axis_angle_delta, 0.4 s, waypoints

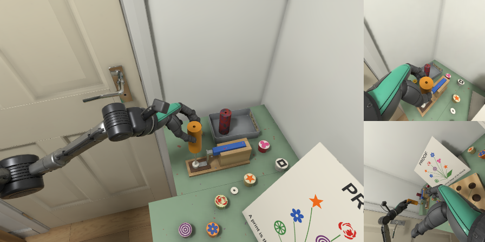R 440 -46 241, -13 99 10, 95 15 -26, 96, tips 15 -12 123, 21 106 124, 4 106 125, -13 107 122, -28 104 102. L 543 366 196, 58 -24 -78, -40 -91 -2, 31, tips 16 -24 124, 24 -70 125, 6 -71 125, -10 -43 56, -22 -42 51. Base. Camera 473 -11 691, 7 65 -76, 98 -19 -7

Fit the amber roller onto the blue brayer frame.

right position: 0.0 0.0 0.0
left position: 0.0 0.0 -5.2; rotation: 0.24 -0.96 0.12 0.2; gripper: 1.6; thumb: 0.0 -1.2 -0.3; index: -0.1 0.6 -0.1; middle: 0.0 0.6 -0.2; ring: 0.0 0.0 0.0; little: 0.1 0.1 0.1
base: 0.0 0.0 0.0
